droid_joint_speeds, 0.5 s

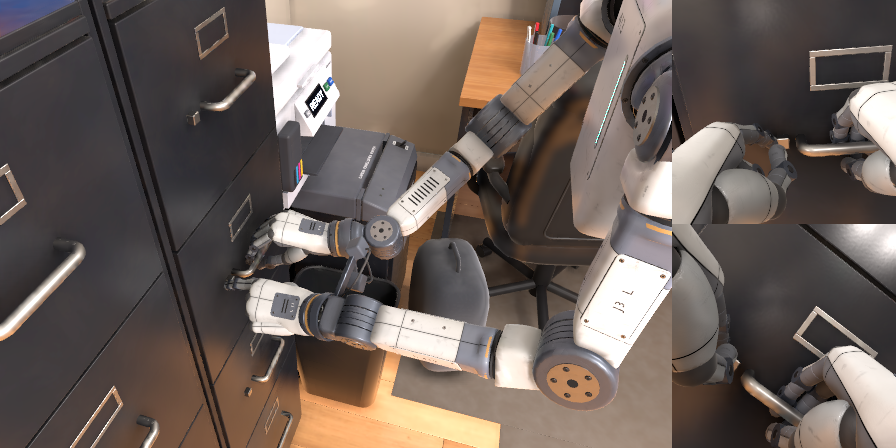R joints 30 5 -73 54 111 46 -62, 550 31 122, 68 10 -72, 72 9 69, 0, tips 15 42 125, 21 61 125, 4 51 126, -13 53 121, -28 64 109. L joints 1 9 -12 79 35 -13 10, 509 98 111, 43 -51 -75, -90 -26 -34, 0, tips 33 -78 95, 20 -112 120, 5 -41 64, -10 -38 59, -22 -37 54. Torso joints 657. Camera 228 624 762, 23 -73 -64, -96 -29 -1

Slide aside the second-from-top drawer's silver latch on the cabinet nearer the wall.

[0.00, 0.00, 0.00, 0.00, 0.00, 0.00, -0.01, 1.00, 0.009, 0.061, -0.034, -0.002, -0.032, -0.014, 0.002, -0.018, -0.011, 0.002, -0.007, -0.004, 0.000, -0.006, -0.002, 0.00, -0.02, 0.01, 0.00, -0.02, 0.00, 0.00, 1.00, 0.000, 0.000, 0.000, 0.011, 0.007, 0.002, 0.000, 0.000, 0.000, 0.000, 0.000, 0.000, 0.000, 0.000, 0.000, 0.000]
